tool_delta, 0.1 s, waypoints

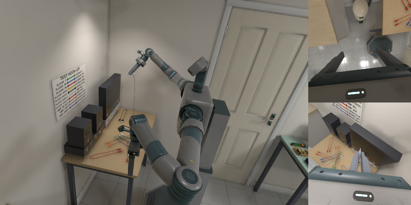R -146 580 1647, -60 77 -24, -37 0 93, 11. L -9 743 717, 0 100 0, 16 0 99, 128. Base. Camera 1918, 6 46 89, 99 -13 0

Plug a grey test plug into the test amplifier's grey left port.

R500500500500500500489 L500499500 B500501500
